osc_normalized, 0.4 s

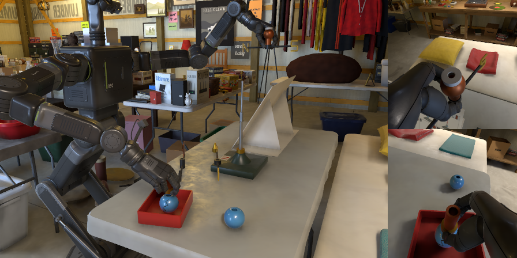R 486 -356 84, 8 44 -89, 98 -17 0, 25, tips 15 26 124, 24 66 125, 6 65 125, -10 41 57, -22 40 52. L 672 259 487, 27 -45 -85, -86 -51 0, 20, tips 15 -29 124, 24 -63 125, 6 -65 125, -10 -43 56, -22 -42 51. Base. Camera 870 -1120 510, -35 90 -27, 93 36 -1

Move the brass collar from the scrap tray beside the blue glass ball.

[0.269, -0.007, 0.169, 0.002, 0.001, -0.182, 0.78, 0.000, 0.000, 0.000, 0.000, 0.000, 0.000, 0.000, 0.000, 0.000, 0.001, 0.006, -0.008, -0.002, 0.005, -0.006, -0.003, -0.001, 0.001, 0.000, 0.000, 0.000, 0.89, 0.000, 0.000, 0.000, 0.000, 0.000, 0.000, 0.000, 0.000, 0.000, 0.000, 0.000, 0.000, 0.000, 0.000, 0.000, 0.000, 0.000, 0.000]
